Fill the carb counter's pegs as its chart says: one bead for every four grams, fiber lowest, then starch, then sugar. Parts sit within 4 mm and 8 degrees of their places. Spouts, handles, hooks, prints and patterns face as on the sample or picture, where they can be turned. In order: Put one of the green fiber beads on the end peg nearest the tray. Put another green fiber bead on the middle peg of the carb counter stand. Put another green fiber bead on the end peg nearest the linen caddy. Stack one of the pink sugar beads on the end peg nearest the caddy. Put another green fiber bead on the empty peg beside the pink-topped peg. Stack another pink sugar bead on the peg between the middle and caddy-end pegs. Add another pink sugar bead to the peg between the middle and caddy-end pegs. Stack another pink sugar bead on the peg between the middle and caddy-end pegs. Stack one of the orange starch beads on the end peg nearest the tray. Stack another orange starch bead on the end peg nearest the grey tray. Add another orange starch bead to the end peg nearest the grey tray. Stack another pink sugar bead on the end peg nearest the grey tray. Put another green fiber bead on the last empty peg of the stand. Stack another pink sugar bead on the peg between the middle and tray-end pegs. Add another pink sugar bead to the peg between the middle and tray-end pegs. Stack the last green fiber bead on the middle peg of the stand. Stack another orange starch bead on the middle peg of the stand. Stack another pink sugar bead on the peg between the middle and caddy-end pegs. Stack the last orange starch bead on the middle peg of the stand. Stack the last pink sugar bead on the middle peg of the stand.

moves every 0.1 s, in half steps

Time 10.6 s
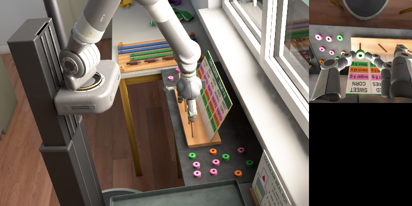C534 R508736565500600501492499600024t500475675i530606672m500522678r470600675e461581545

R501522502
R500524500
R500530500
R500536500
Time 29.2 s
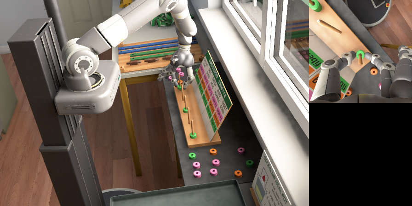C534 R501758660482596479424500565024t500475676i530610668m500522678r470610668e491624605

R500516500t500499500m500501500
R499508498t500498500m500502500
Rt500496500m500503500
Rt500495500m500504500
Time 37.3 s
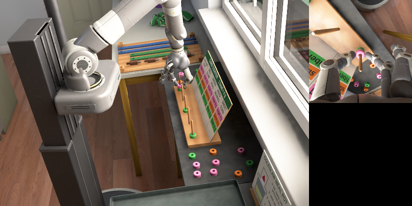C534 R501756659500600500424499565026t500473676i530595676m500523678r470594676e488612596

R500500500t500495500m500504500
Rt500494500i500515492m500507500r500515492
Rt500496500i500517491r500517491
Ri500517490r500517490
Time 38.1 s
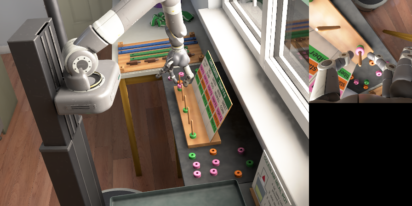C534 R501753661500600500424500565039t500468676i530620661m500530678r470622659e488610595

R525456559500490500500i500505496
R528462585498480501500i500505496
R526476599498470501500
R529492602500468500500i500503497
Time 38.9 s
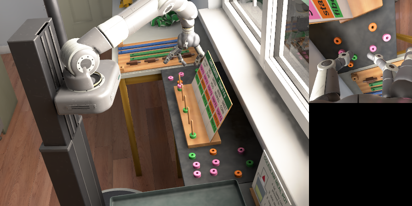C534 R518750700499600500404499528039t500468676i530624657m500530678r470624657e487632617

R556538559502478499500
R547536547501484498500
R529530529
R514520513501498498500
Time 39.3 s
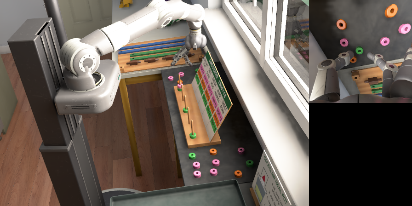C534 R526757708499600499402499519039t500468676i530624657m500530678r470624657e484650627

R507510504
hold
hold
hold
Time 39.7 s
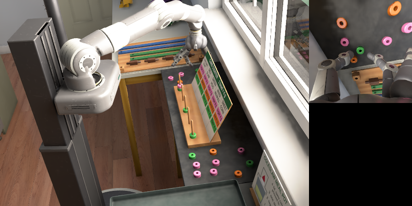C534 R527758709499600500402499518039t500468676i530624657m500530678r470624657e484652628

hold
hold
R500512500
R500524500
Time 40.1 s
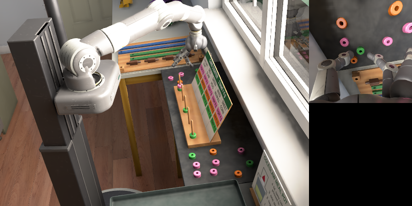C534 R527760709499600500402499519039t500468676i530624657m500530678r470624657e484652628

R500530500
R501526502t500504500m500496500
R498520501t500507500m500493500
R500510500t500503500i500498502m500495499r500498501
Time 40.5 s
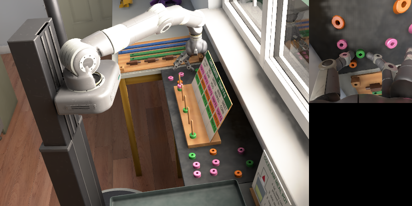C534 R527765709499600500402500519032t500471676i530624657m500526678r470624657e483657629

R500504500t500502500i500501500m500498500r500501500
Rt500504500m500495500
Rm500496500
R499500498t500504500m500496500
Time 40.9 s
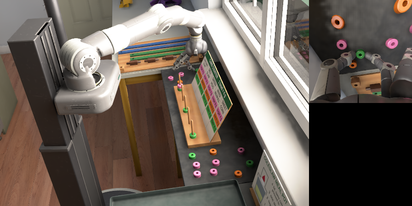C534 R527766709500600500402500519025t500474676i530624657m500523678r470624657e483657629

Rt500501500m500499500
Rt500502499i500499501m500494498r500497503
R499498498t500504498i500494505m500491497r500493506
R496486495i500490508
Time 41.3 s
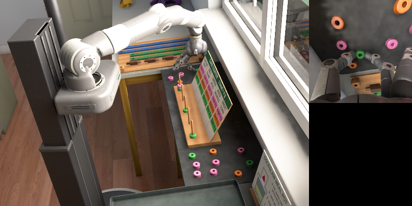C534 R526765708500600500402500519023t500475675i530621660m500521677r470621660e484657629

R492472488t500506499r500492506
R481456470i500492506r500492506e522434460
R467444451i500492505r500492506e526410445
R459436437i500492505r500492505e521398436
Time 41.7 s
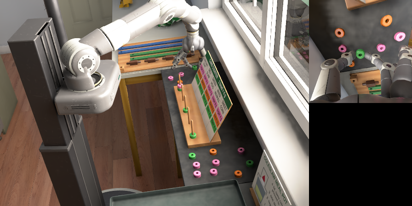C534 R521755701500600500402500519023t500475676i530610668m500521678r470612667e488643621

R453436428t500505498i500492505r500492505e514400432
R451438422499510502500i500492505r500492505
R452442418499520502500i500492505r500492505
R459444414499528502500i500493503r500492505
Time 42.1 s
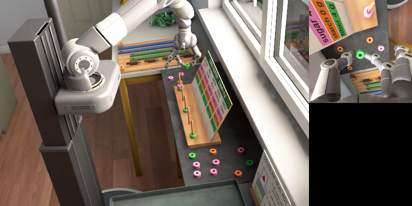C534 R511742683500600501404500528023t500475675i530601674m500521678r470602673e489620606

R466448408499532502500
R477456403499534502500
R486464398499536502500i500496502
R489474395499534502500
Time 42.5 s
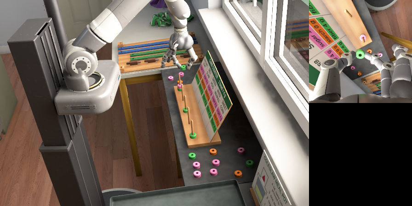C534 R506733662500600501415500552023t500475675i530596675m500521678r470598675e484603590

R490484393498532501500
R487498396498524501500
R485508402499514502500e486472444
R487512427499506502500e494486456
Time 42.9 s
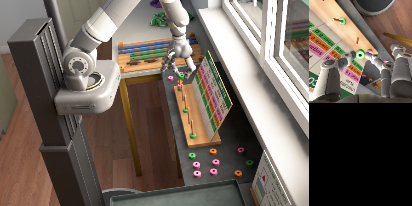C534 R503733640500600500424500565023t500475675i530594677m500521678r470598676e479593577

R494510456
R496506480
R498502492
hold
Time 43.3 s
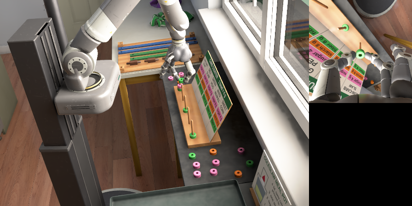C534 R502734636500600500424500565023t500475675i530594677m500521678r470598676e478592574

hold
hold
R500510500
R499518498
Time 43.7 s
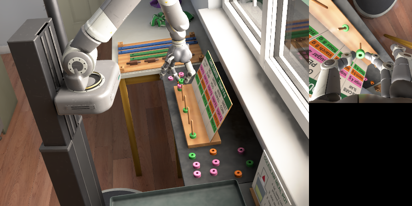C534 R502736635499600500424500565023t500475675i530594677m500521678r470598676e479593574

R500522500
R500524500
R500530500
R500534500
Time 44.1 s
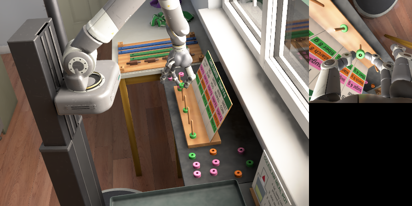C534 R503742636499600500424500565023t500476675i530594677m500521678r470598676e481596576

R500540500
R499546498
R500548500
R499548498
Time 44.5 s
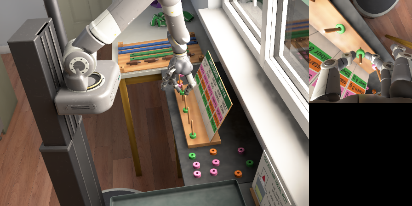C534 R503752636499600500424500565023t500476675i530594677m500521678r470598676e486602580

R499544498
R500538500t500504499m500494498
R500528500t500501500m500498500
R500516500t500499500m500501500
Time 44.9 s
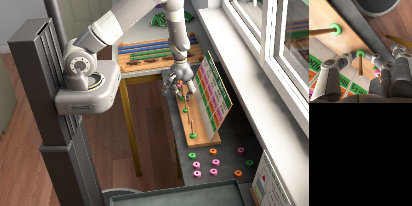C534 R503760636499600500424500565024t500475676i530594677m500522678r470598676e489607584

R499508498t500498500m500502500
Rt500496500m500503500
Rt500495500m500504500
Rt500492500i500515492m500506500r500513492
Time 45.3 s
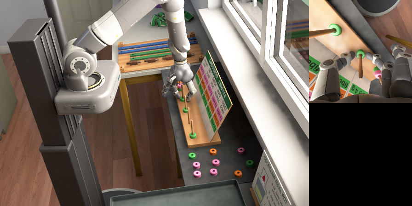C534 R502760635500600500424500565031t500472675i530594677m500526678r470598675e489608584

Rt500492500i500517491r500520487
Rt500493500i500517490r500520487
R500498500t500497500i500516489m500502500r500515489
R501486502t500501500i500514489r500509493
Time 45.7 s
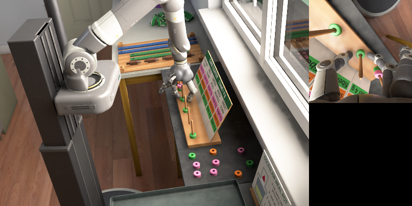C534 R502760635499600500424500565042t500465676i530616664m500530678r470620661e489607584

R503472503i500511491r500505496
R510450512501502498500r500504496
R520430526503504497500i500503497
R527420538503506497500
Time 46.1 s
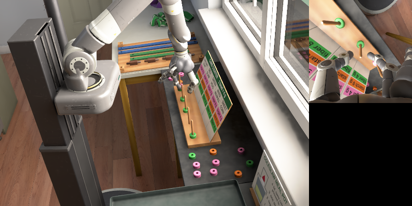C534 R506747640502600501425500566040t500467676i530624657m500530678r470624657e485601581

R532420547505506496500
R531432564507508494500
R526448578507510494500
R520468592507510494500
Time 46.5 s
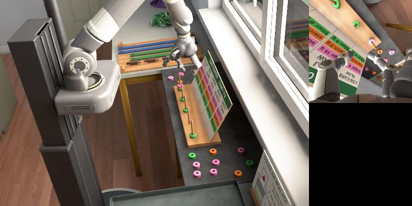C534 R512734655506600506430500571040t500467676i530624657m500530678r470625657e481597582

R513484598507508494500
R509498599508508491500e504524557
R508508602508508491500e503530562
R512518601508510491500e501538568
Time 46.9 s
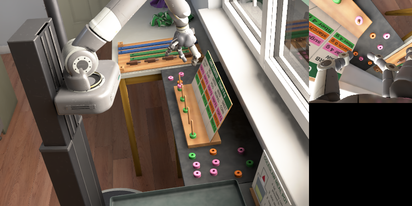C534 R514734677511599510435500576040t500467676i530624657m500530678r470625657e482602595

R517524597508510491500e501544568
R529534587507508490500e505550563
R544544573507508490500e508558558
R560556551506508492500
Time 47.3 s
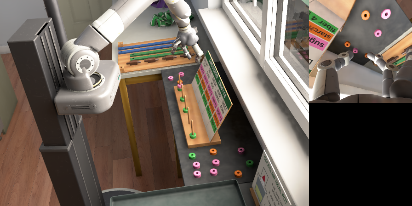C534 R522742695518597513440500580040t500467676i530624657m500530678r470625657e483614610

R569562532506508492500
R571564515506506492500
R562560507
R542546503
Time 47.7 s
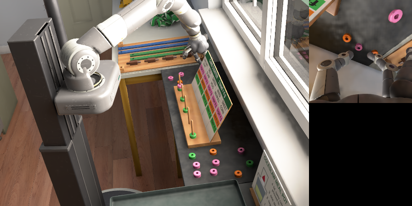C534 R536755699522597515443500582040t500467676i530624657m500530678r470625657e487629616

R523530500
R510514497501500498500
R503506497
R502502499
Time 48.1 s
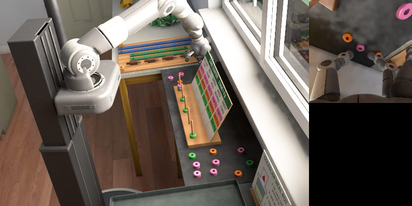C534 R538758699522596515443500582040t500467676i530624657m500530678r470625657e488633616

hold
hold
hold
R499512498
R500526500
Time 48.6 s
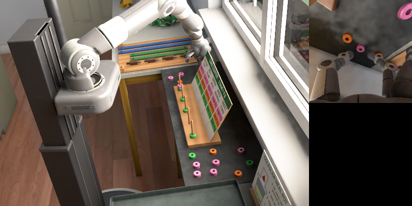C534 R538760699523596515443500582040t500467676i530624657m500530678r470625657e488634616

R500530500
R500526500t500503500m500496500
R500518500t500511500m500490500
R500512500t500502500i500499501m500496499r500499502
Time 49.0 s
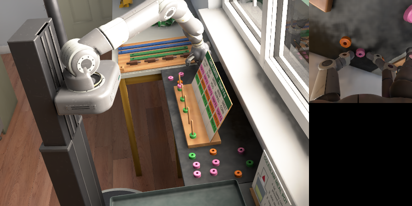C534 R538765699523596515443500582030t500472676i530624657m500525678r470625657e489638618

R500506500t500502500i500501500m500498500r500501500
Rt500504500m500496500
Rm500496501
Ri500499501
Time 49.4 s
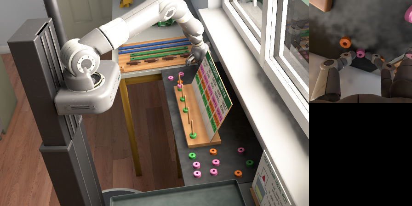C534 R538765699523596515443500582025t500474676i530625656m500523678r470625657e489638618

Rt500499500m500499500
Rt500502499i500498502m500495498r500497502
R498500499t500505498i500494505m500491496r500493506
R495490497i500491508m500491497r500493506
R486476496i500492507r500492506
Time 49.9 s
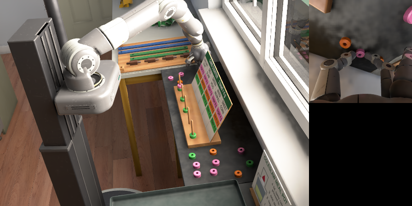C534 R538765699523596515443500582023t500474675i530620661m500521677r470620661e488637618

R467456495t500504499i500492506m500495499r500492506
R450440493t500503499i500496503m500497499r500492506
R435432491i500499501r500493505
R427434485i500504497m500496499r500494504
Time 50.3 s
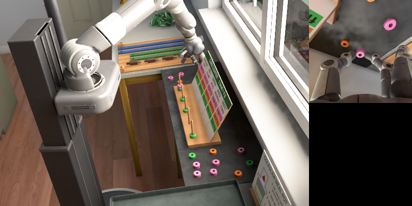C534 R527753698523596516443500582024t500474675i530611669m500522678r470611668e484623616

R432436465500492500500t500504499i500504497m500494498e478420465
R441442446501484502500i500501499m500493498r500496502e485422446
R456450425499480502500t500505499i500499500m500492498r500495503e488428435
R467458412498478501500i500498501r500493504
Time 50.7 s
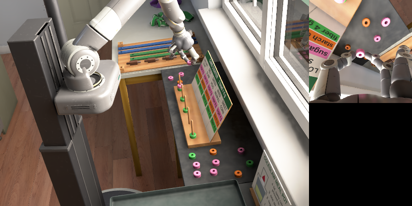C534 R515740687522596518435500576023t500475675i530610669m500521678r470606671e479605606

R475468405499476502500i500499500r500492504
R482474401499478502500i500501499m500492497
R484480399501486502500r500495502
R482484399501492502500r500496502
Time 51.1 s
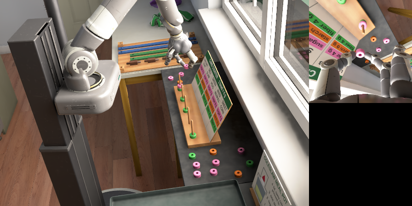C534 R510734666518596521425500566023t500475676i530603673m500521678r470598675e476593589

R478490400
R478496400498500501500
R478502407m500494498
R477506417t500503499i500507495m500496499r500504498
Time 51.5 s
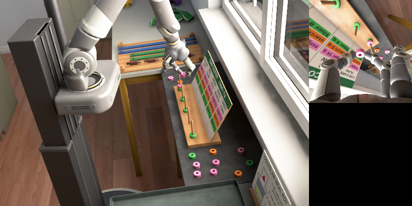C534 R505733644518596521424500565023t500475676i530603673m500521678r470595676e469585579

R483508440i500509494m500497499r500508496
R490506465i500511492r500511495
R496504485i500511492m500496499r500510495
R498502494
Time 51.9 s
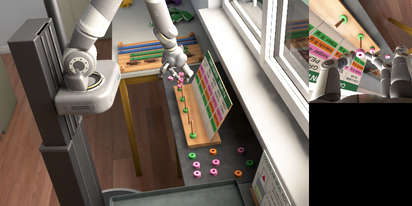C534 R502734635518596521424500565024t500475676i530608670m500522678r470606671e466582577

Ri500508494r500504497
hold
hold
R500510500
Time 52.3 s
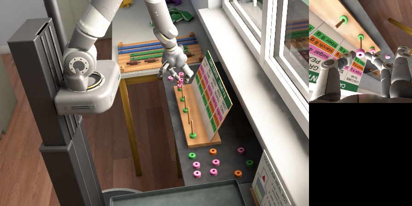C534 R502734635518596521424500565024t500475675i530611668m500522678r470609668e466582576

R500520500
R501524502
R501524502
R500528500e500510544
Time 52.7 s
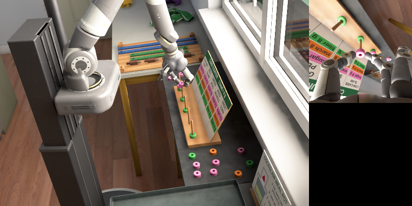C534 R502740635518596521424500565024t500475675i530612668m500522678r470610668e467584583

R499534498e498514552
R497534497e513518530
R499528498e529522494
R502526499e541528476
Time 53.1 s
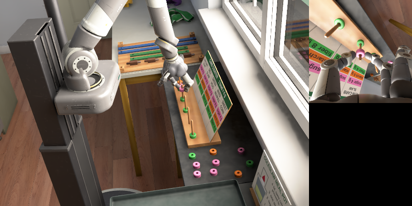C534 R502747635518596521424500565024t500475675i530612668m500522678r470610668e470588588

R502526499e542530473
R501532502
R501536502t500501500i500503497m500497499
R502530499i500501499m500499500
